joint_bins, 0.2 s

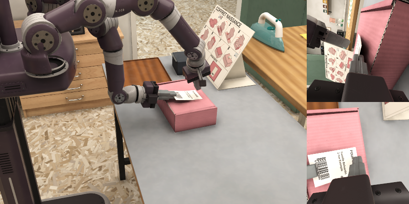R joints -7 69 5 69 -133 -29 50, 609 -43 922, 22 39 -90, 96 6 26, 0. L joints -48 72 36 69 52 -77 -92, 505 -47 898, 98 6 -20, -20 -1 -98, 0. Torso joints 826. Base. Camera 147 -1266 1632, 19 83 -52, 97 -23 -2

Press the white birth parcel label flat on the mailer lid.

127 131 128 126 130 129 127 0 128 128 128 128 128 128 128 0 128 128 128 128
